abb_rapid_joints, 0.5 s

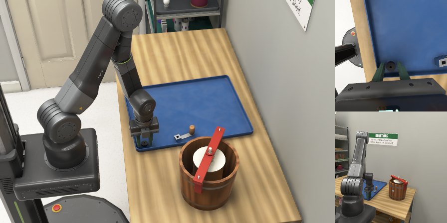R joints -26 46 122 1 12 -68, 357 74 820, 0 0 -100, 100 6 0, 35. Torso joints 492. Base. Camera 255 -1119 2204, 11 69 -71, 99 -15 1
MoveAbsJ [-26.2,46.1,122.2,0.6,11.7,-68.0], vmax, fine, tool0;
g_MoveTo 35.4;
Set_torso [492.0];
Set_base [0.0,0.0,0.0];

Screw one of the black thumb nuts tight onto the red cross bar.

MoveAbsJ [-26.2,46.2,122.3,0.6,11.5,-68.0], vmax, fine, tool0;
g_MoveTo 0.4;
Set_base [-0.1,0.1,0.0];
